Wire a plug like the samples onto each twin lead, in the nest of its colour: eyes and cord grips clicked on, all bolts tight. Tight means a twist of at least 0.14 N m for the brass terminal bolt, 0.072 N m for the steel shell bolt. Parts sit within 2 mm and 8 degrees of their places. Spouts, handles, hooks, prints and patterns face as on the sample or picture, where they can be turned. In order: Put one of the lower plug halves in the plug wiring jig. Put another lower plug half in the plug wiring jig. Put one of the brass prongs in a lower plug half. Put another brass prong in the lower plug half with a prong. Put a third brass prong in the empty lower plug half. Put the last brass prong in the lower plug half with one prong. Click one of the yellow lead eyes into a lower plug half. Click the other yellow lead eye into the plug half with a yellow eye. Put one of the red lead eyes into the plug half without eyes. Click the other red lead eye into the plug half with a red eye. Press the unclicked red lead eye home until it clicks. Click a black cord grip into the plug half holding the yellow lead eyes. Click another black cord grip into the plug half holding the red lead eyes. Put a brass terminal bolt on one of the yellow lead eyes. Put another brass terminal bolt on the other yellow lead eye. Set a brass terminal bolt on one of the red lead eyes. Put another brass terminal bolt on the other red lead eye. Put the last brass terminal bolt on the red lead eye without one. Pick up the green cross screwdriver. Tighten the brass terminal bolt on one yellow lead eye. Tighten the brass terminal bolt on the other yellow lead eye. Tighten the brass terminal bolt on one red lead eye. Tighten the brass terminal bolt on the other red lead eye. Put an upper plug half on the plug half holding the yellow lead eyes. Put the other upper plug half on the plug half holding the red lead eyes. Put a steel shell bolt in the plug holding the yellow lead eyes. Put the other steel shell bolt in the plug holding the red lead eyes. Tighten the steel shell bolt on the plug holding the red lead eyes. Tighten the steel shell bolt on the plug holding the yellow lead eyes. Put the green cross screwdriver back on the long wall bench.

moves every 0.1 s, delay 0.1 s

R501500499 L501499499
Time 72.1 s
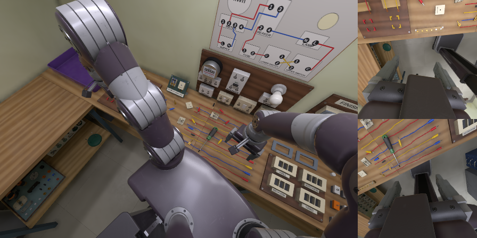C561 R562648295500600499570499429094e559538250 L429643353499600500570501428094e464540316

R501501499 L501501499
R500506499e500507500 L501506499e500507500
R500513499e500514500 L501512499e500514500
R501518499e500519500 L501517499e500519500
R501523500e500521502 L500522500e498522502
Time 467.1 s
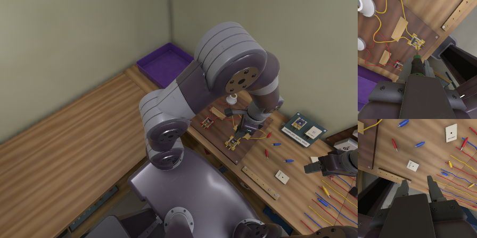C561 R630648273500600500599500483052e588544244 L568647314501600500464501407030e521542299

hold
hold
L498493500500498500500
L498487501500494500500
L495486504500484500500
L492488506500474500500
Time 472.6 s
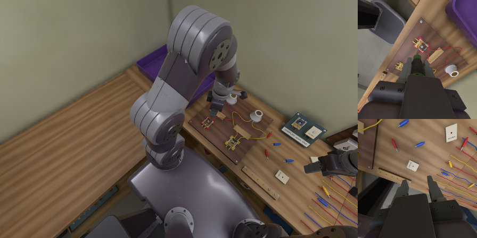C561 R631648273500600500599500483052e589544244 L543649341501600501540498591030e510540309

L497504499500556501500
L497504499500556501500
L497504499500556502500
L497504500500557502500
L496504500500556502500
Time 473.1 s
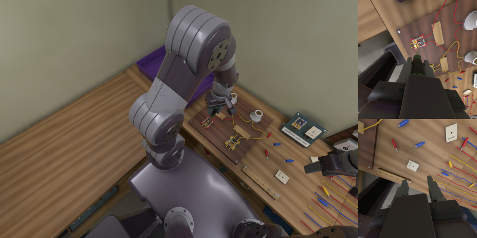C561 R631648273500600500599500483052e588544244 L542649341502600501599498510030e509540308

L496504500500555502500
L496504500500556502500
L496504501500556502500
L496504501501556502500
L497504501501556502500
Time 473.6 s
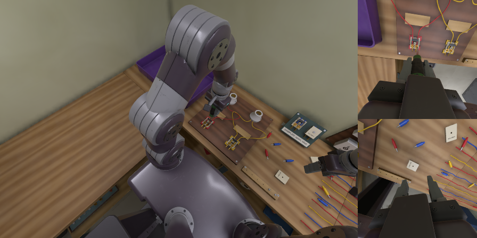C561 R631648273500600500599500483052e588544244 L542649341502600500557499418030e509540309

L497504501501556502500
L497504502501555501500
L498504502501556501500
L498504502502556501500
L499504501502556501500
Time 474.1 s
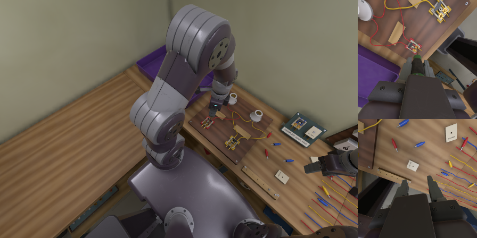C561 R631648273500600500599500483052e588544244 L542649341501600499456500410030e509540309

L499504501502556501500
L499504501502556500500
L499504501501556500500
L499504501501556500500
L499504501501552500500
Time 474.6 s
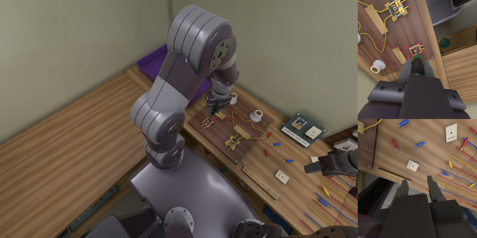C561 R631648273500600500599500483052e588544244 L542649342501600500400501494030e510540310

L499504501502532500500
L499504501502512500500
hold
hold
L498503502501495500500
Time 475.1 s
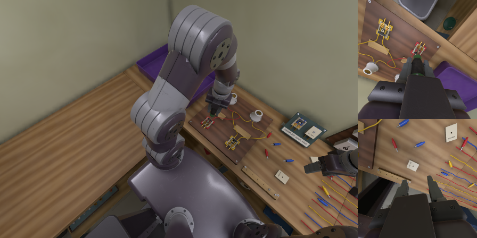C561 R631648273500600500599500483052e588544244 L542649341500600500409501542030e510540310

L498501501501490500500
L499499501502492500500
L499497501
L499495500
L499495499
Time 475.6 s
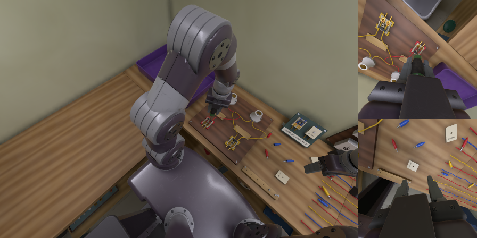C561 R631648273500600500599500483052e588544244 L542649341501600501406500533030e509540308

L499497499
L499498499
Le504497504
hold
hold
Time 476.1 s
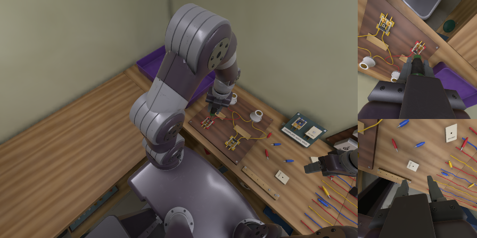C561 R631648273500600500599500483052e588544244 L542647341501600501406500533030e509539308

L499493499500498500500
L499486499500494500500
L500486499500484500500
L501488499500474500500
L502493498499467500500
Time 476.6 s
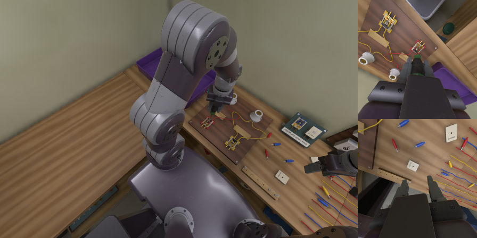C561 R630648273500600500599500483052e588544244 L542643341501600501402500521030e507537306

L502497497499464500500
L501499497500463500500
L501499497500463500500
L500499497500463500500
L501499498500462500500
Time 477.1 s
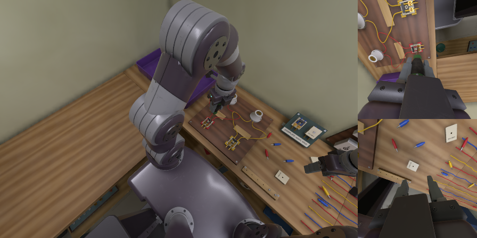C561 R630648273500600500599500483052e588544244 L543642340500600500411500455030e507537305

L501499498500463500500
L501499497500463500500
L501499497500463500500
L501499497500462500500
L501499497500462500500
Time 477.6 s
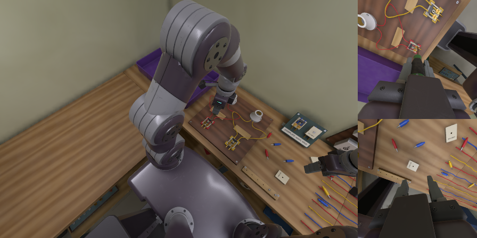C561 R630648273500600500599500483052e588544244 L544641339500600501462501407030e507537305

L501499497500463499500
L501499498500463499500
L501499498500463500500
L501499497499463500500
L501499497499462500500
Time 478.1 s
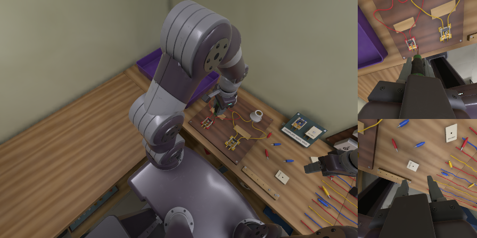C561 R631648273500600500599500483052e588544244 L545641338501600501533501406030e508537304

L501499498500462500500
L501500498500463500500
L501500497500463499500
L501499497500462499500
L501498497500462500500
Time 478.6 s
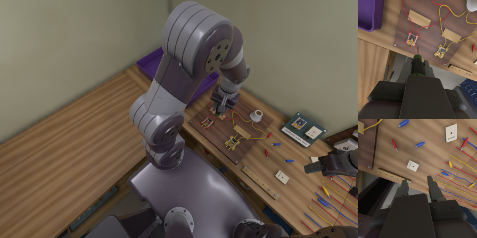C561 R630648273500600500599500483052e588544244 L546642337501600500587499451030e508537304

L501499497500463500500
L501499498500463500500
L501499498500462500500
L501499497500463500500
L501499497500463500500
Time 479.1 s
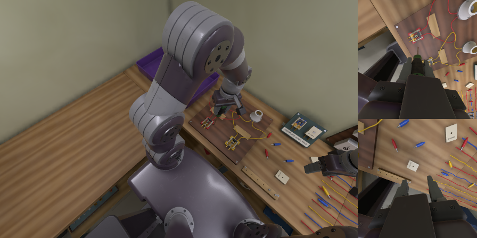C561 R630648273500600500599500483052e588544244 L547641336501600501598499521030e508537304

L501499497500463499500
L501499498500462499500
L500499498500463500500
L500499497500463500500
L501499497500466500500
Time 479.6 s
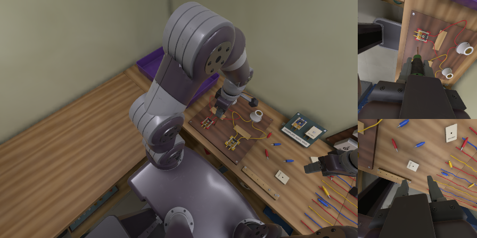C561 R630648273500600500599500483052e588544244 L548641335501600501560499580030e508537303

L501499498500471500500
L500500499500476500500
L500500499500481500500
L500501499500489500500
L500503499500495500500
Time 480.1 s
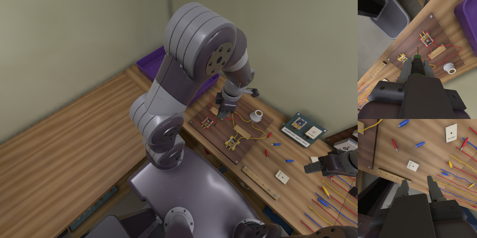C561 R630648273500600500599500483052e588544244 L549642334500600501512499599030e509537303

L499502499
hold
hold
L494500504
L489501510
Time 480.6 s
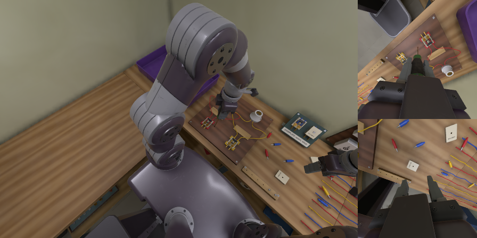C561 R630648273500600500599500483052e588544244 L549643334500600501508499600030e510538303

L485502514
L484503515
L488505510501500500500
L494506504
L498504501
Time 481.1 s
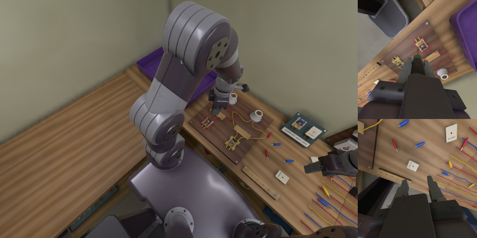C561 R631648273500600500599500483052e588544244 L543645340501600501508499600030e508538306

hold
hold
hold
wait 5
L499502499
L499505499
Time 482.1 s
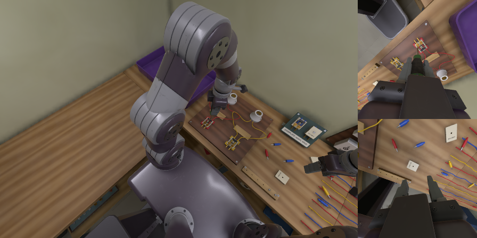C561 R630648273500600500599500483052e588544244 L542646341500600501508499600030e509538307

L499505500
L499504500499500499500
L499503499
L499502499500500500500
L499502499
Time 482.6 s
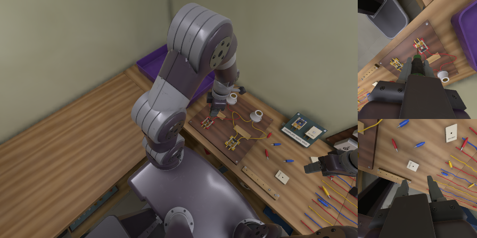C561 R630648273500600500599500483052e588544244 L542649341501600500508500600030e510540309

L499503499
L499504500
hold
hold
L498504499501523500500
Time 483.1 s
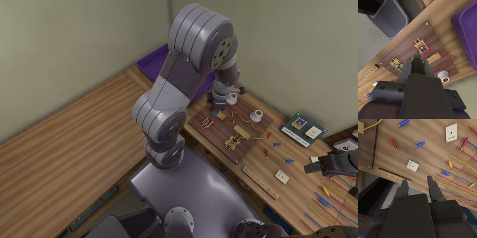C561 R631648273500600500599500483052e589544244 L543649341501600500508500600030e510540310

L498504499501547500500
L498504499500555500500
L498504500500556500500
L497504500500556500500
L497504500501556500500
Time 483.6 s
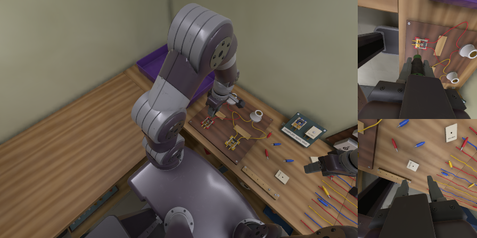C561 R631648273500600500599500483052e589544244 L542649341501600500581499558030e510540309

L497504500501556500500
L498504500500556500500
L498504501500555501500
L498504501501555500500
L497504500501556500500
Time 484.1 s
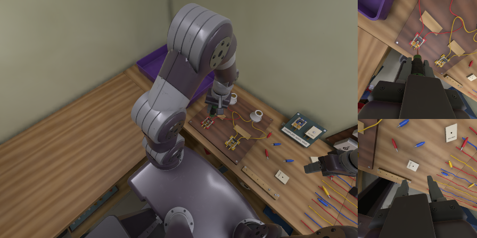C561 R631648273500600500599500483052e589544244 L542649341501600499591499458030e510540309

L498504501501556500500
L498504501500556500500
L498504501500556501500
L499504501501556500500
L499504501501556500500
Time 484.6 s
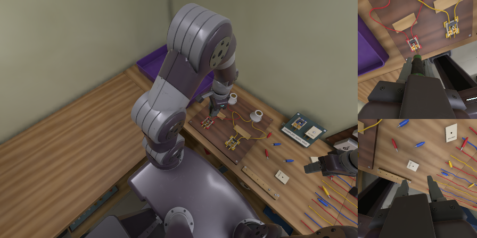C561 R631648273500600500599500483052e588544244 L542649341501600500508499400030e510540309

L499504501501556500500
L499504501501556500500
L499504501501556500500
L499504501501555500500
L499504500501555500500
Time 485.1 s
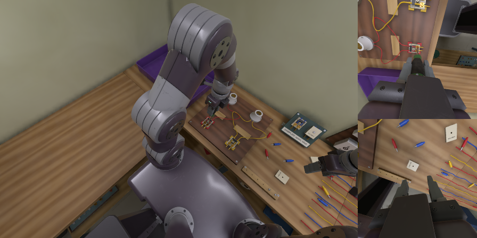C561 R631648273500600500599500483052e588544244 L542649342501600499417500445030e510540310

L500504500501556500500
L500504500501557500500
L499504500501552500500
L499504500501532500500
hold
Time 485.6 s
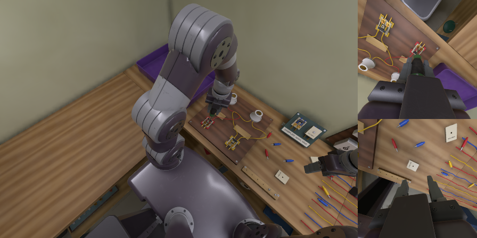C561 R631648273500600500599500483052e588544244 L542649342500600500408500539030e510540310

L499504501501502500500
hold
L499504501501499500500
L499503501501494500500
L499501501501490500500
L499499501501493500500
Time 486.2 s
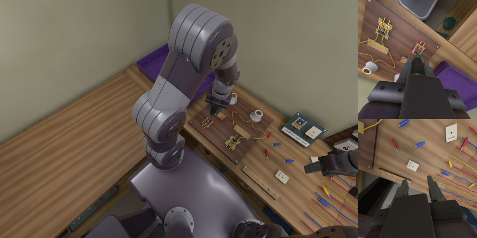C561 R631648273500600500599500483052e588544244 L542649342500600500408500539030e510540310

L499497500
L499495499
L499494499
hold
hold
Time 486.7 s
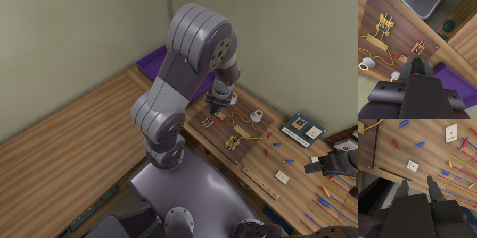C561 R630648273500600500599500483052e588544244 L542648341500600501406500534030e509539308

hold
L499493500500498500500
L499486499500494500500
L500485498500484500500
L501488498500474500500
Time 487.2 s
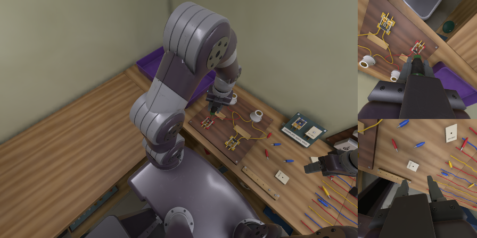C561 R630648273500600500599500483052e588544244 L542645341500600501404500530030e508538307

L501493498500467500500
L501497498500464500500
L502499498500463500500
L501499497500463500500
L501499497500463500500
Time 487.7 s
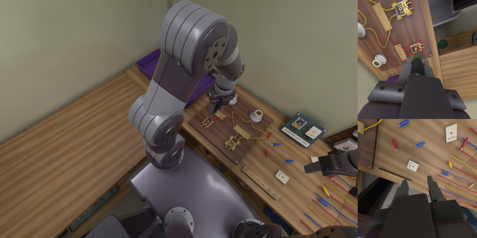C561 R631648273500600500599500483052e588544244 L543641341500600500405500469030e507537305

L501499497500462500500
L501499498500462500500
L501499498500463500500
L501499497500463500500
L501499497500462500500
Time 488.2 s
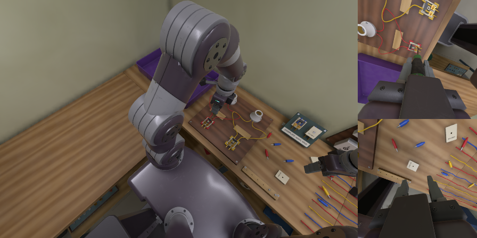C561 R630648273500600500599500483052e588544244 L544641340500600500449500414030e507537305

L501500497500463500500
L501500497500463500500
L501499498500463500500
L501499498500463499500
L501499497500462499500
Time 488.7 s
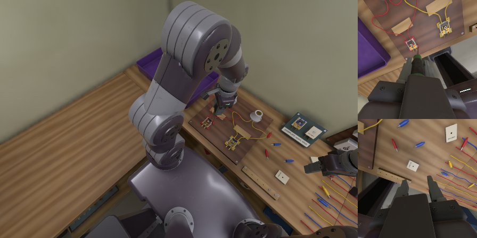C561 R630648273500600500599500483052e588544244 L545642338500600500519500402030e508537305

L501499497500462500500
L501499497499462500500
L501499498499463500500
L501499498500463500500
L501499497500463500500
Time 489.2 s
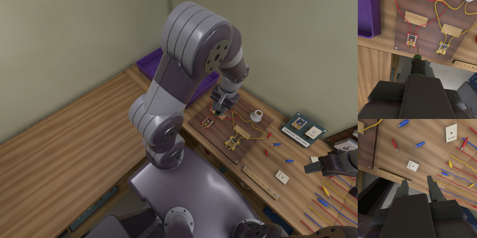C561 R630648273500600500599500483052e588544244 L546641337500600499579499439030e508537304

L501499497500463500500
L501499497500462500500
L501499498500462500500
L501499498500462500500
L501499498500462500500
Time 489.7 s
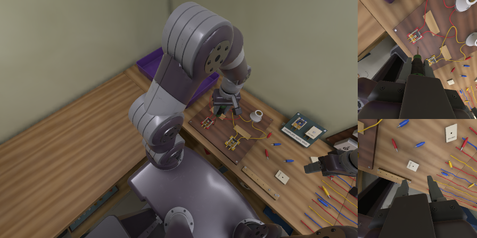C561 R630648273500600500599500483052e588544244 L547641336501600500600499506030e508537304

L501499497500463500500
L501499497500463500500
L501499497500463500500
L501499498500462500500
L501499498500463500500
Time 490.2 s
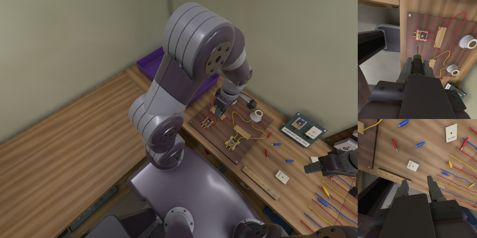C561 R630648273500600500599500483052e588544244 L548641335501600500571500571030e508537303

L501499498501467500500
L500499498501471500500
L500499498500476500500
L500500498500482500500
L500502499500489500500
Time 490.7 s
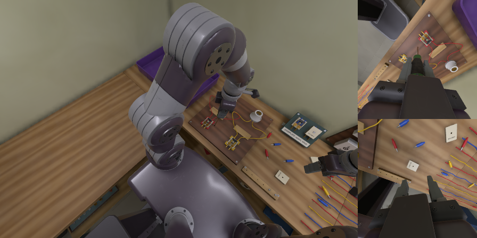C561 R630648273500600500599500483052e588544244 L549641334501600500519499598030e509537303

L499503499500495500500
L499502499500498500500
L499500499
hold
hold
L494500504
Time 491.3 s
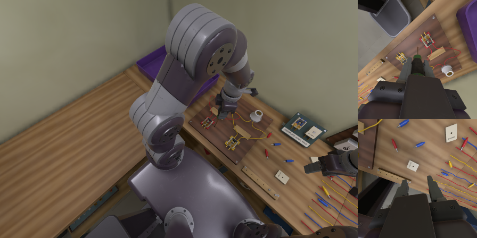C561 R630648273500600500599500483052e588544244 L549643334500600500508500600030e509538303

L489500510
L485502514
L484504515
L488505511
L494506505
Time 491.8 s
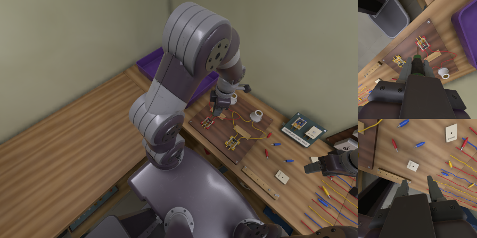C561 R631648273500600500599500484052e588544244 L544644340501600500508500600030e508538306

hold
hold
hold
hold
hold
hold
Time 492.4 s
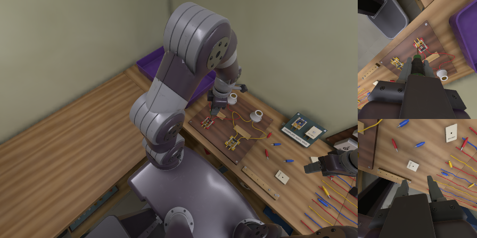C561 R630648273500600500599500483052e588544244 L542646341500600500508500600030e508539307

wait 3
L499503500
L499506500
L500505499500500499500
L500504499
L499503499
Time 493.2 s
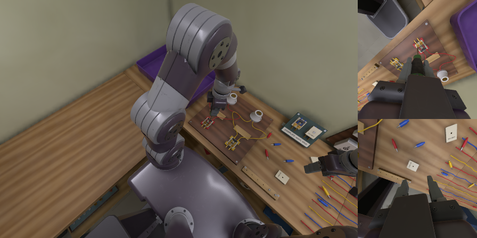C561 R630648273500600500599500483052e588544244 L542648341501600500508500600030e509539308

L498502499
L499502499
L499503500
L499503500
L499504500
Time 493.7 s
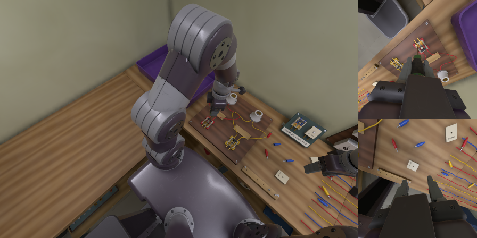C561 R631648273500600500599500483052e589544244 L543649341501600500508500600030e510540309

hold
hold
hold
L498504499500523500500
L498504499500547500500
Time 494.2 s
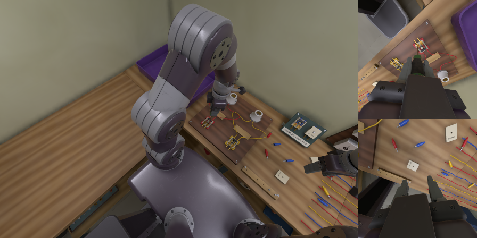C561 R631648273500600500599500483052e589544244 L543649341501600500513500599030e510540309

L498504499500555500500
L497504499500556501500
L497504499500555501500
L497504499500555500500
L497504499500556501500
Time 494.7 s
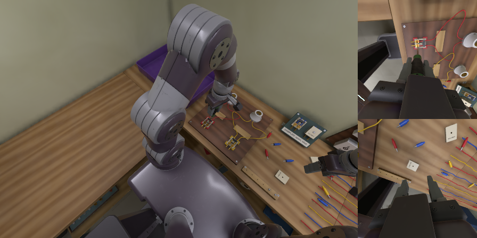C561 R631648273500600500599500483052e588544244 L542649341501600500591499540030e510540309

L497504500500556501500
L497504500500556501500
L497504500500556501500
L497504500500556501500
L497504500500556501500
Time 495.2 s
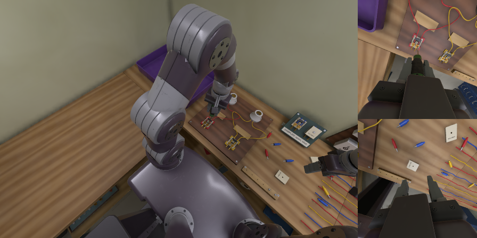C561 R631648273500600500599500483052e588544244 L542649341501600500580499440030e510540309

L497504500500556501500
L497504500500556501500
L498504500500556501500
L498504501501555501500
L498504501501556501500
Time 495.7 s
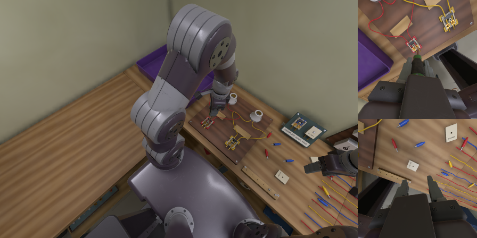C561 R631648273500600500599500483052e588544244 L542649342501600500487500401030e510540309

L499504501501556501500
L499504501501556500500
L499504501501556500500
L500504501501557499500
L501504501501556499500
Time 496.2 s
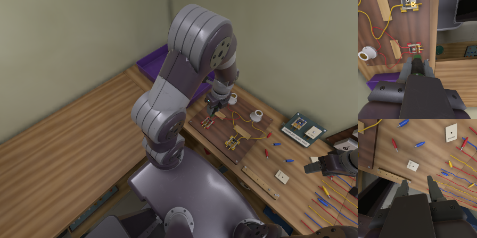C561 R631648273500600500599500483052e589544244 L542649342500600500407500463030e510540310

L501504501501555499500
L501504500501552499500
L500504500501532499500
L500504501501512499500
hold
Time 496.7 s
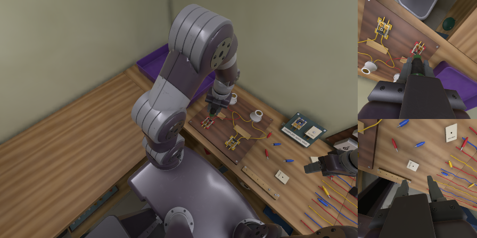C561 R631648273500600500599500483052e589544244 L542649342500600500409500542030e510540310

hold
L500503501
L500501500
L500499500
L500498501
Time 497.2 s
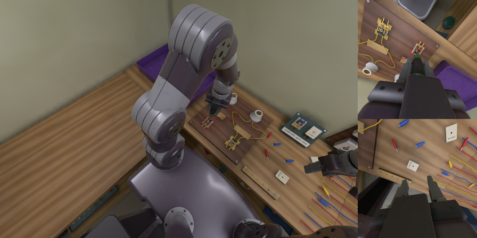C561 R631648273500600500599500483052e588544244 L542649342500600500410500543030e510540309

L499497500
L499496499
hold
hold
hold
hold
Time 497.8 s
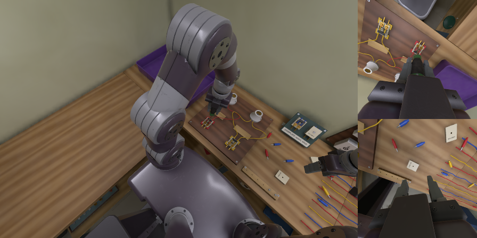C561 R630648273500600500599500483052e588544244 L542648342500600501410500543030e509540308

hold
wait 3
L499498500500476500500
L498497501500453500500
L498498501500446500500
L498499500500446500500
